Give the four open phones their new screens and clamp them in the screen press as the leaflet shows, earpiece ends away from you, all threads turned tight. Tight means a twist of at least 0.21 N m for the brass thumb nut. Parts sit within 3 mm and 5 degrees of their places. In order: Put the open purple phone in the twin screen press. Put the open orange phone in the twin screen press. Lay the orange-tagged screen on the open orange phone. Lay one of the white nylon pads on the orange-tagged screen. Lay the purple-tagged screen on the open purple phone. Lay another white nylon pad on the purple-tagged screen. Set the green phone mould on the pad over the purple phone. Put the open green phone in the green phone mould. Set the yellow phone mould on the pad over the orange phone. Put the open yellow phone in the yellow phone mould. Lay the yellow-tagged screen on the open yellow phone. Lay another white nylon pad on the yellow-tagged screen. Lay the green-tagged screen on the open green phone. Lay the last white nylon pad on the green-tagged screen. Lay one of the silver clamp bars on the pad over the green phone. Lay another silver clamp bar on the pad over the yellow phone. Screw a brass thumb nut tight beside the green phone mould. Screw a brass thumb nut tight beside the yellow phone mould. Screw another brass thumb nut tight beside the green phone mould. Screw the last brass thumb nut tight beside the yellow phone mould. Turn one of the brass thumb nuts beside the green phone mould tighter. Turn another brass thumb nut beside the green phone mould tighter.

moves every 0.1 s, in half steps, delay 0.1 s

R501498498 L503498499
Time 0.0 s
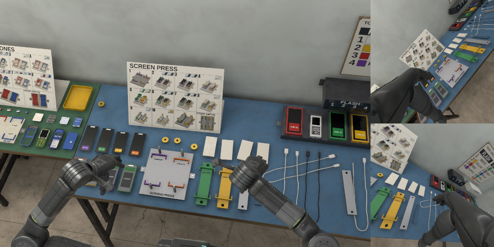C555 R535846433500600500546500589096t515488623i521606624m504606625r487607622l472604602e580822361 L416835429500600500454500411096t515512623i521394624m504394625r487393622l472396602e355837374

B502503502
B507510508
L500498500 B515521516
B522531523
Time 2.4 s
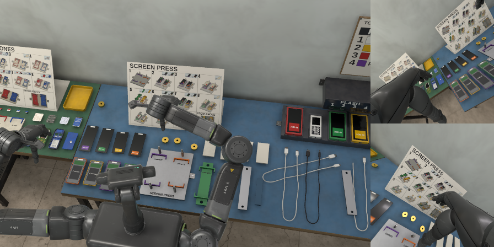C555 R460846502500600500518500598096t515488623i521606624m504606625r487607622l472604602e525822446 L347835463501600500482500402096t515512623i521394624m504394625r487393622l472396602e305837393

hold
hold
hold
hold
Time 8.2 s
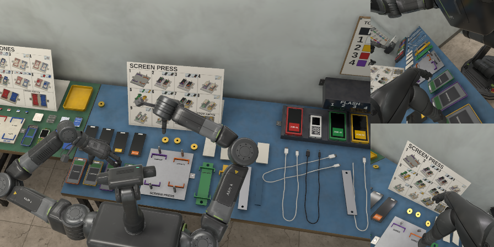C555 R461850499486599493525510596096t515488623i523606624m506606625r490540566l479539560e530822443 L394883471503600499402503518096t515512623i523394624m506394625r490460567l479461560e312858434

R519528458469532545500e552500466
R521526452466538550500e556502461
R520522448459546556500e562508454
R522516444454554561500e565508447
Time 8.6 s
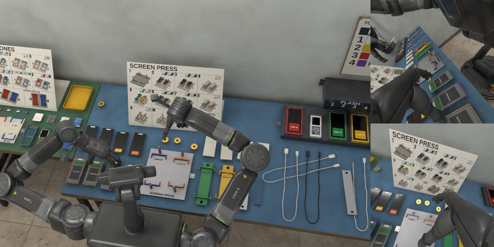C555 R463855492457588481537536585096t515488623i523606624m506606625r490540566l479539560e540822437 L394883471503600499402503518096t515512623i523394624m506394625r490460567l479461560e312858434

R522510444446560565500e567510439
R522502442439566567500e567512433
R523494446430572570500e569522427
R526484451422576574500e566528422
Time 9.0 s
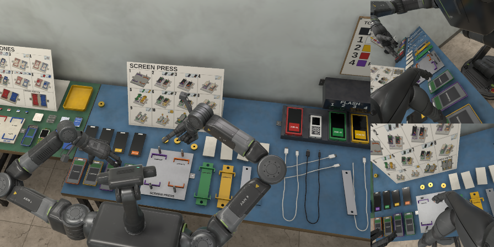C555 R466856481419555482540576551096t515488623i523606624m506606625r490540566l479539560e553824425 L394883471503600499402503518096t515512623i523394624m506394625r490460567l479461560e312858434

R530476459416580576500e564532415
R535470467409580578500e559534411
R544468474404580581500e554540408
R552470482397576581500e547544410
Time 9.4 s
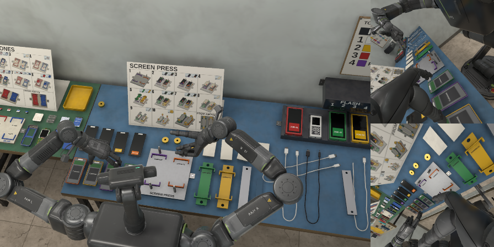C555 R469852475401512509511599495096t515488623i523606624m506606625r490540566l479539560e565829410 L394883471503600499402503517096t515512623i523394624m506394625r490460567l479461560e312858434

R560474487392572584500e542550406
R567480494391566588500e532552410
R572488497390560590500e526554410
R572498497392552590500e519556412
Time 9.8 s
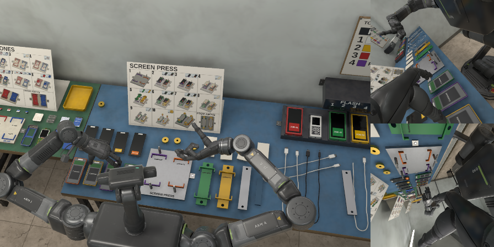C555 R480845474421485559447564445096t515488623i523606624m506606625r490540566l479539560e574838392 L394883471503600499402503518096t515512623i523394624m506394625r490460567l479461560e312858434

R573506495392546592500e514560414
R569516492396538593500e507560418
R564524490403530589500
R554532488412524588500
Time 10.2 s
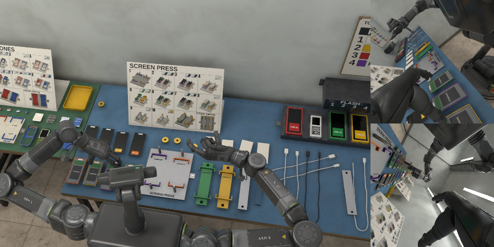C555 R497847475455507589414469459096t515488623i523606624m506606625r490540566l479539560e576849376 L394883471503600499402503518096t515512623i523394624m506394625r490460567l479461560e312858434

R547534485418520583500
R538532485428516578500e489546442
R530530484436512572500e488546450
R522528484444508566500e488546458
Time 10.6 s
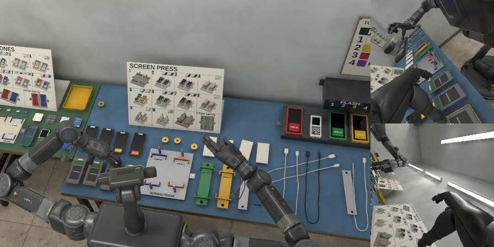C555 R506854472456532584445417503096t515488623i523606624m506606625r490540566l479539560e576858364 L394883471502600499402503518096t515512623i523394624m506394625r490460567l479461560e312858434

R515524486453504557500e490534465
R512522487463504545500e490526472
R507518490473502533500e492520479
R504510493480502523500
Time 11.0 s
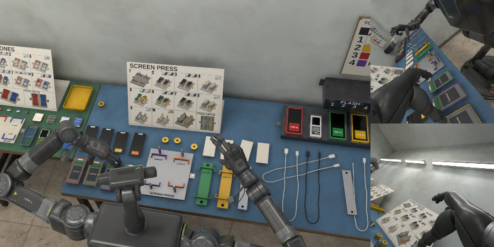C555 R509860469445539574481408534096t515488623i523606624m506606625r490540566l479539560e574865357 L394883470502600500402502518096t515512623i523394624m506394625r490460567l479461560e312858434

R501504496
R501500498496500505500
R500500500
hold
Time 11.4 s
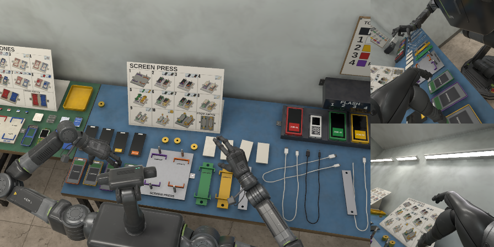C555 R510861468441539571491410542096t515488623i523606624m506606625r490540566l479539560e573867355 L394883471502600499402502518096t515512623i523394624m506394625r490460567l479461560e312858434

hold
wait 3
R500496500
hold
hold
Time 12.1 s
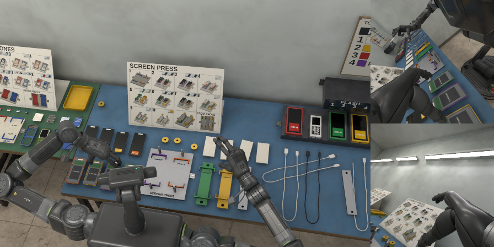C555 R510861468441539571491410542096t515488623i523606624m506606625r490540566l479539560e573867355 L394883471502600500402502518096t515512623i523394624m506394625r490460567l479461560e312858434

hold
R499500502
R506504506499504497500
R518510516495508490500
R535518530491514482500
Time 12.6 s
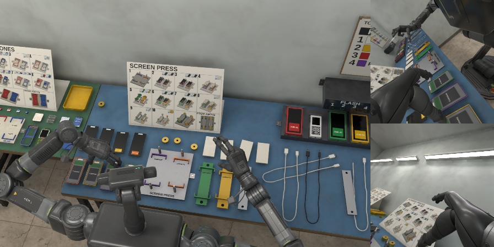C555 R510861468442539571491410542096t515488623i523606624m506606625r490540566l479539560e573867355 L394883471502600500402502518096t515512623i523394624m506394625r490460567l479461560e312858434

R550526543487520475500
R567534552483526467500
R583540557478528462500
R595546559472528454500
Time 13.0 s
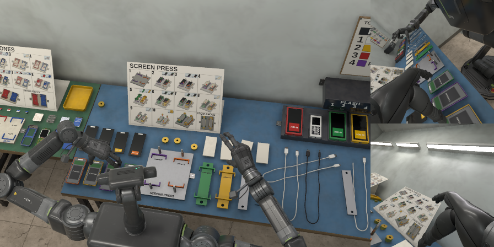C555 R519866476457552574483415551096t515488623i523606624m506606625r490540566l479539560e574864357 L394883470502600500402502518096t515512623i523394624m506394625r490460567l479461560e312858434

R600548554467526450500
R601546546462522448500
R601540538458516447500
R592536527453508448500
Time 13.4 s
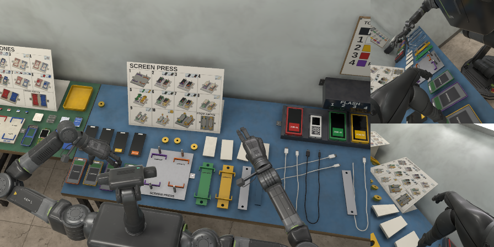C555 R536876485485572568472431567096t515488623i523606624m506606625r490540566l479539560e576857364 L394883471502600500402502518096t515512623i523394624m506394625r490460567l479461560e312858434

R575532515450498453500
R555528505448488459500e503480564 Le502500501
R535520496448476465500e498486566
R514516488449464474500e497496570
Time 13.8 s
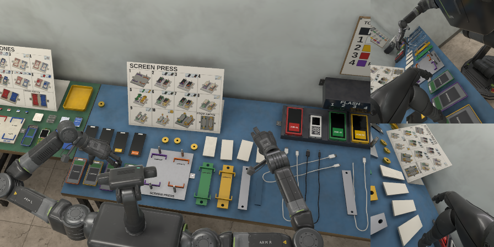C555 R555884489516591539455472585096t515488623i523606624m506606625r490540566l479539560e577852375 L394883471502600500402502518096t515512623i523394624m506394625r490460567l479461560e312858434

R496508480453454483500e496500568 Le500506500
R481504475456446493500e493508563
R471496472462442501500e491510562
R468492469468440509500e490514558 L499500497
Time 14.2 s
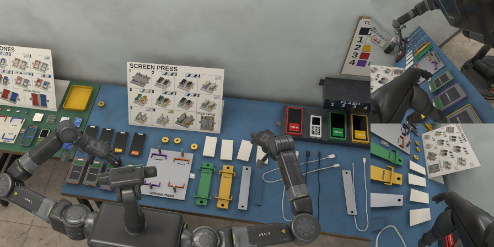C555 R556887486521596517434501575096t515488623i523606624m506606625r490540566l479539560e576852388 L394883471502600499402503517096t515512623i523394624m506394625r490460567l479461560e312859434

R468488469475440513500e490518553
R469486472482442517500e490518547
R472486475486448517500e489518541
R476486476490456518500e491518531
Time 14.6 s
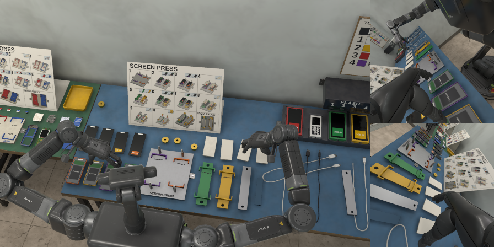C555 R549885479510599504408508539096t515488623i523606624m506606625r490540566l479539560e574855398 L394883471502600499402502518096t515512623i523394624m506394625r490460567l479461560e312859434

R481486480493464515500e492514527
R488490486496474511500
R494494492498486506500
hold
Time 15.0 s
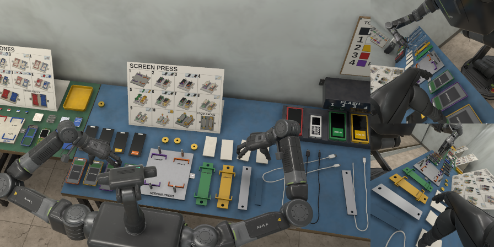C555 R545883476499600501401499514096t515488623i523606624m506606625r490540566l479539560e573858403 L394883471502600499402502518096t515512623i523394624m506394625r490460567l479461560e312859434

hold
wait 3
R499498496
hold
hold
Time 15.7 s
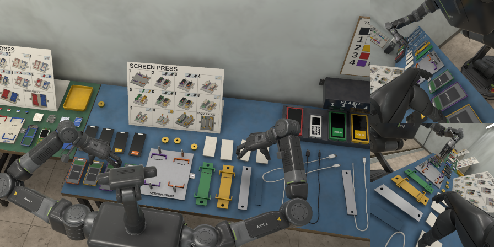C555 R545883475498600500401498512096t515488623i523606624m506606625r490540566l479539560e572858403 L394883471502600499402502518096t515512623i523394624m506394625r490460567l479461560e312859434

hold
R481498515t500503501i500494501m500497500 L499506497t500497501i500506501m500503500
R462496534t500508501i500488501m500491500 L499514497t500491501i500512501m500509500
R436496558t500512501i500486501m500488500 L499526497t500488501i501514501m500512500
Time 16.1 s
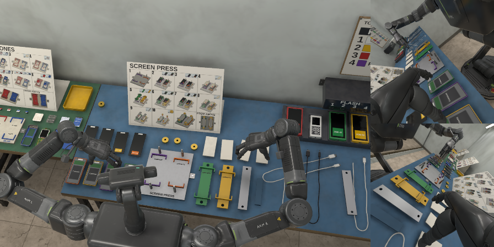C555 R543883477498600500401498512096t515489623i523601625m506604625r490540566l479539560e572858404 L394884470502600499402502518096t515511624i523399625m506396625r490460567l479461560e312859434

R423496572t500512500i501488500m500488500 L498532499t500489500i501512500m500512500
R410500581t500511500i501489500m500488500 L499540497t500489500i500504500m500512500
R412508582502500501500t500512500i500496500m500488500 L499542497502500501500t500494500i500504500m500505500
R424534569t500507500i500496500m500495500 L501540498t500494500i500504500m500505500
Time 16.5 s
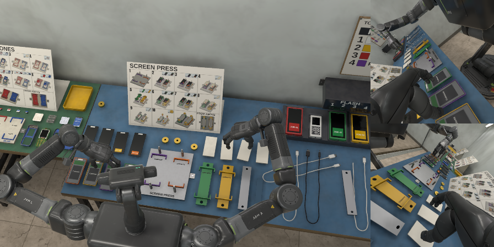C555 R529883490498600500401498512067t515504624i524585626m506589625r490540566l479539560e566858417 L394890471502600499402502518070t515496624i524411626m506411625r490460567l479461560e311860433

R442560553t500501500i499500500e467520544 L501534498t500496500i500502500m500501500r500500499l500499499
R468574530t500505500i500495500m500498500r500500499l500500499e483526520 L501526498t500489500i500504500m500505500r500500497l500499498
R486564510t500502500i500498500r499500500l500499500e495524503 L501518496t500498500i500501500m500501500r500500499l500499500
R499538497t500506500i500498500m500497500r500500499l500500499 L501510496t500502500m500501500r500500501l500500501
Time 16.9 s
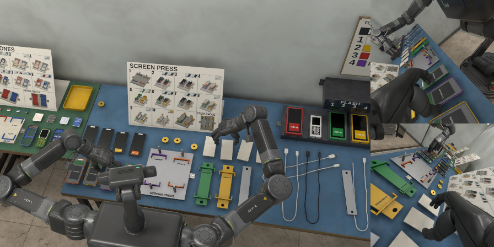C555 R519894500498600500401498512057t515511624i523582626m506584625r490540566l479539559e559861427 L394897471502600500402502518057t515488624i524416626m506415625r490460565l479461559e310861431

Rt500499500i500501500m500499500r500500501l500500501
Rt500499500
hold
hold
Rr500500499 L505506497
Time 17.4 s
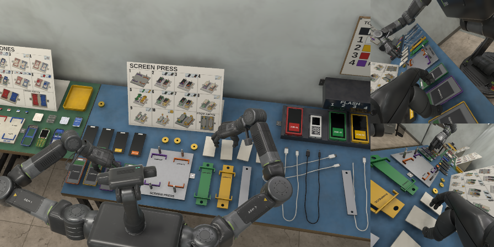C555 R518898500498600501401498512055t515512624i524582626m506582625r490540567l479539560e560864427 L394898471502600500402502517061t515491624i524416626m506415625r490460566l478461560e310861431

L508514496
R501498498 L508524496
L503528497
L501530498500500500500
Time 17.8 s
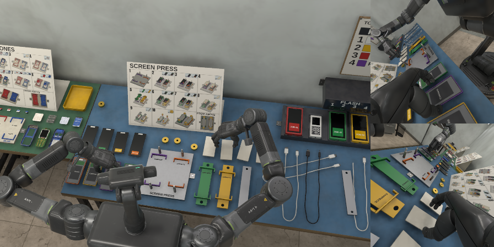C555 R519898500498600501401498512056t515512624i524582626m506582625r490540566l479539560e560864427 L395902470502600500402502517061t515491624i524416626m506415625r490460566l478461560e310862431

L499528497
L499516497
hold
hold
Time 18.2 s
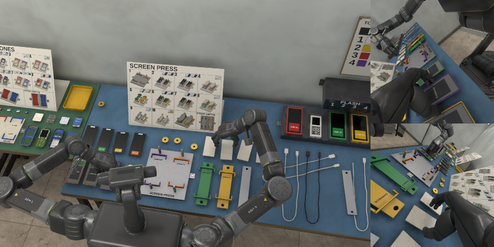C555 R518898500498600501401498512056t515512624i524582626m506582625r490540566l479539560e560864427 L395906470502600500402502517060t515491624i524416626m506416625r490460566l478461560e310863431

L501500498
Lt500497500i500502500m500502500
Lt500495500i500505500m500505500
L501500498
Lt499500500i500500499m501500500
Lt500495500i500501500m500501500r500500499l500500499
Lt500491499i499503500m500503499r500500497l501500497
hold
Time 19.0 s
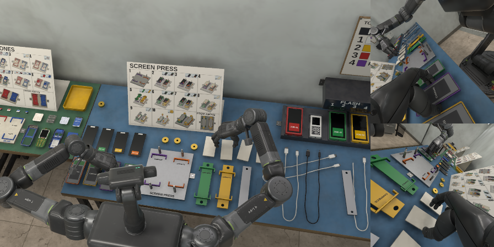C555 R518898500498600501401498512056t515512624i524582626m506582625r490540566l479539560e560864427 L395906470502600500402502517056t515488625i524418625m506418625r490460566l478461559e310863431

L501488498t501491499i500505499m500505499r500500497l501500497
L501474498i500505500r500500497l501500498
L503450499l500500498e502486507
R501498498 L511434499r500500497l500500498
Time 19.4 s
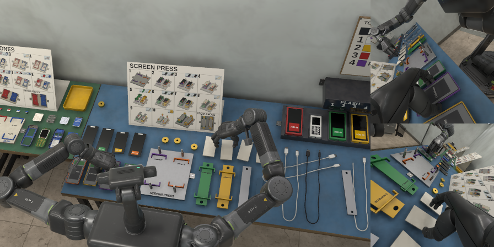C555 R518898500498600501401498512056t515512624i524582626m506582625r490540566l479539560e560864427 L395905470502600500402502517054t515487624i524419625m506418625r490460562l479461556e310862431

L537424503
L565430506r500500497l500499498
L592454508
L606478510r500499498l500499498
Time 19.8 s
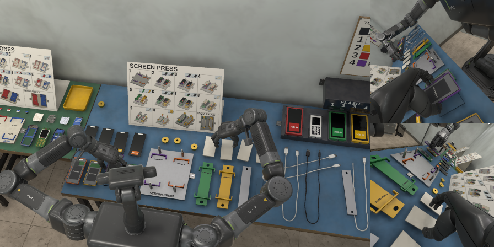C555 R518898500498600501401498512056t515512624i524582626m506582625r490540566l479539560e560864427 L401892471502600500402502518054t516488624i524419626m506419625r491460559l479460554e314861438

L614494510e577510595
L616496511
L615498508t500491500r499499499l500499499
L610506509
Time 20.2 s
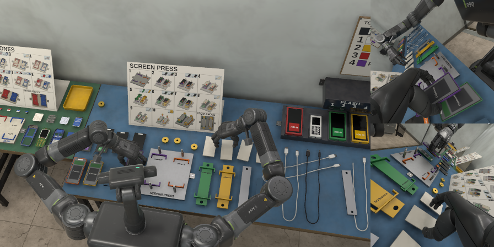C555 R519898500498600500401498512056t515512624i524582626m506582625r490540566l479539560e560864427 L424890474501600499402502518054t516488624i524419626m506419625r491459557l479459552e328863456

L600526508
L581546508t500491499r500499499
L547558504
L518552502
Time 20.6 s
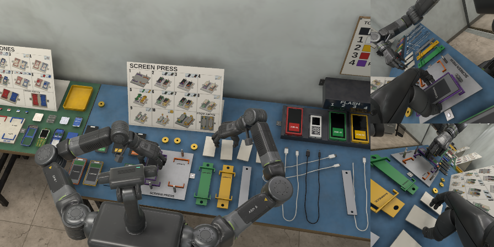C555 R519898500498600501401498512056t515512624i524582626m506582625r490540566l479539560e560864426 L443896476501600499402501518054t515488625i524419626m506419625r490458556l478458551e344867468

L501534498e497512495
hold
hold
hold
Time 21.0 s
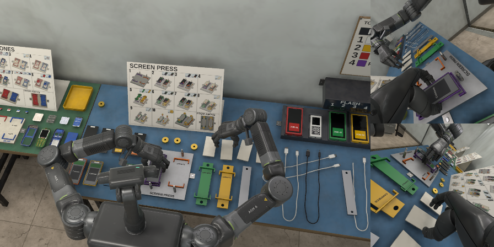C555 R519898500498600501401498512056t515512624i524582626m506582625r490540566l479539560e560863426 L444901476502600500402502518054t515488624i524419626m506419625r490458556l478458551e345869468

hold
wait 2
L496498499
hold
L496498499
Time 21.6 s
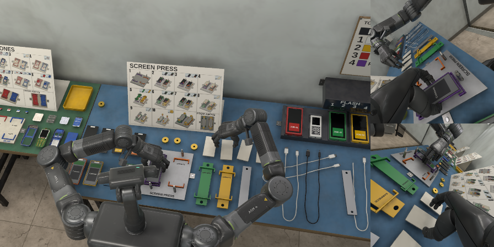C555 R519898500498600501401498512056t515512624i524582626m506582625r490540566l479539560e560863426 L444902476502600500402502518054t515488624i524419626m506419625r490458556l478458551e345870468

hold
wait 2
L499502497
L499506497
L499512497
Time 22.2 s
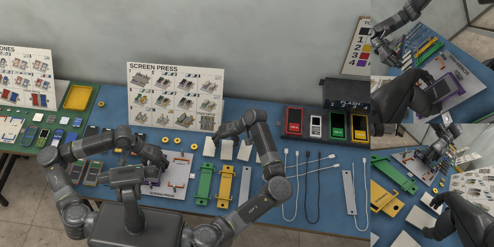C555 R519898500498600501401498512056t515512624i524582626m506582625r490540566l479539560e560863426 L443902476502600500402502517054t515488624i524419626m506419625r490458556l478458551e345870467

L501512498
L499508497
hold
hold
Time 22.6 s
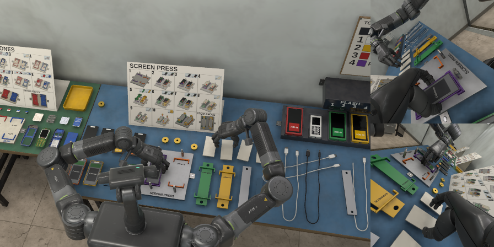C555 R519898500498600501401498512056t515512624i524582626m506582625r490540566l479539560e560863426 L443904476502600500402502517054t515488624i524419626m506419625r490458556l478458551e345871467

L500500500t500496500i500502500m500502500
Lt501500500i500501500m500501500
Lt500501500i500499500m500499500
L499498497t500502500i500498500m500498500
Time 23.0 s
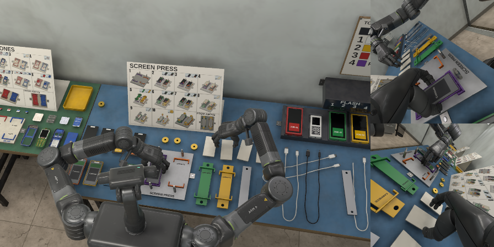C555 R519898500498600501401498512056t515512624i524582626m506582625r490540566l479539560e560863426 L444904476502600500402502517055t516488624i524418626m506418625r490458556l478458551e345871467

L499484497t500502500i500497500m500497500
L496468499t500503500i500497500m500497500
L477460499t500504500r500501502l500501501
L453464498t500503500r500501504l501502503
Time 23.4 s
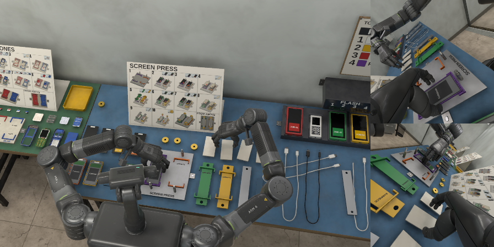C555 R519898500498600500401498512056t515512624i524582626m506582625r490540566l479539560e560863426 L443901476502600500402502518061t516491624i524415626m506415625r490458556l478458551e345870468

L419476498i500499500l501503504
L398486500r500501506l501501505
L387494500498500499500r500501505
L385498500r500501504l500500502
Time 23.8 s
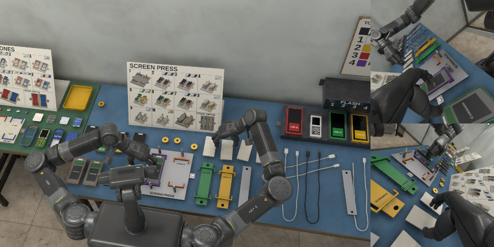C555 R519898500498600501401498512056t515512624i524582626m506582625r490540566l479539560e560863426 L428897476502600500402502517064t516493624i524414626m506414625r490459562l479461556e335868461

L385498500r500500502l500500502e424480422
L387498500r500500502
L387498500l500500502
L387498500
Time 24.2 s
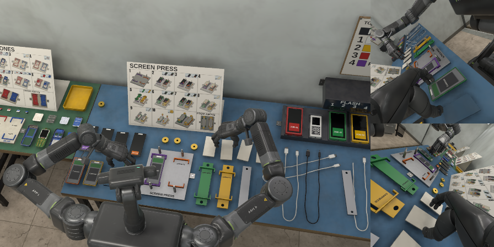C555 R518898500498600500401498512056t515512624i524582626m506582625r490540566l479539560e560864427 L406897476503600500402503517064t516493624i524414626m506414625r490460565l479461559e319865446

L385498500
L387498500
L387498500
L387498500
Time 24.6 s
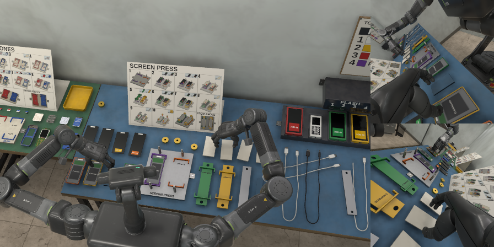C555 R518898500498600501401498512056t515512624i524582626m506582625r490540566l479539560e560864427 L385897476503600499402503517064t516493624i524414626m506414625r490460566l478461560e310860430

L389498501
L396500499
L415502499
L438506497
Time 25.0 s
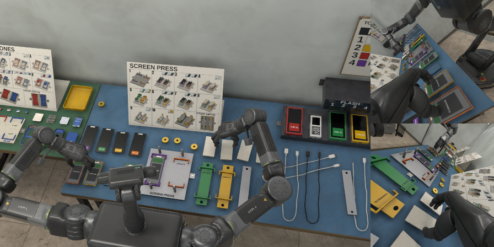C555 R518898500498600501401498512056t515512624i524582626m506582625r490540566l479539560e560864427 L366897477503600499402503517064t516493624i524414626m506414625r490460566l478461560e305855418

L469504499
hold
L501498498
hold
hold
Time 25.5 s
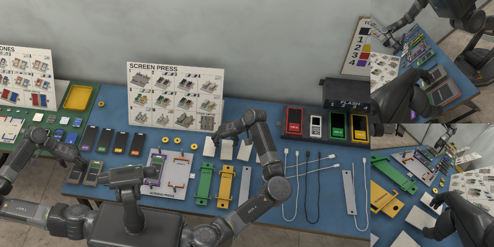C555 R518898500498600500401498512056t515512624i524582626m506582625r490540566l479539560e560864427 L358898477503600499402503517064t516493624i524414626m506414625r490460566l478461560e305854414

hold
hold
hold
L503498499
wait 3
L503518497t500498500m500501500
L503536497502500501500t500493500i499502500m500503500r500500499l500500499
L501544498t500499500i500499500m500501500r499500500l501500500
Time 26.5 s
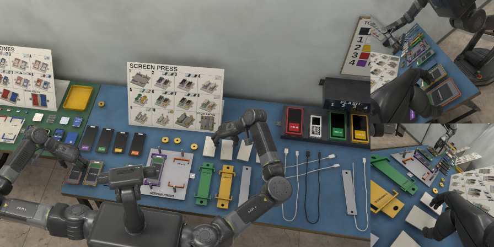C555 R518898500498600501401498512056t515512624i524582626m506582625r490540566l479539560e560864427 L358899477502600499402503517064t516493624i524414626m506414625r490460566l478461560e305854414

L501532498t500495500i500503500m500503500r500500499l500500499
L501518498t499502500i500501500m500499500r500500501l500500501
hold
L501500498
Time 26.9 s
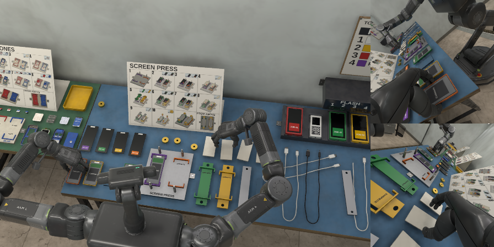C555 R518898500498600501401498512056t515512624i524582626m506582625r490540566l479539560e560864427 L358906477502600500402502517058t515489624i524416626m506417625r490460566l478461559e305854414

hold
Lm500497501
Lt500495500i500504500m500504501
hold
Li500504500m500501500
Lt500499500i500500499m500501500
Lt500494500i500502500m500503499r500500498l501500498
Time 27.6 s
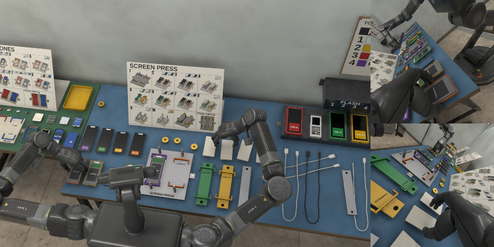C555 R518898500498600500401498512056t515512624i524582626m506582625r490540566l479539560e560864427 L358906477502600500402502517056t515489625i524418625m506418626r490460566l478461560e305854414

Lt501491499i500503500m500505499r500500497l501500497
L501492498i500504500r500500497
L501482498t501491499m500505499r500500497l501500497
L503462497t500491499i500504499r500500497
L507438498r500500497l501500498
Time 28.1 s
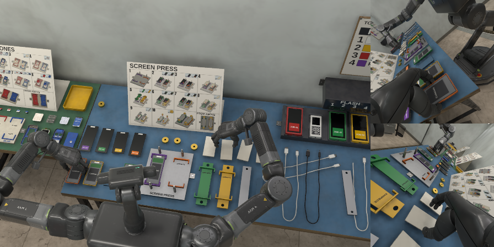C555 R518898500498600500401498512056t515512624i524582626m506582625r490540566l479539560e560864427 L358905477502600500402502518054t515488624i524419625m506419625r490460563l479461556e305854414

L526424496r500500497l500500498
L558424495
L590444494i499504500r500499497l500500498
L611468493
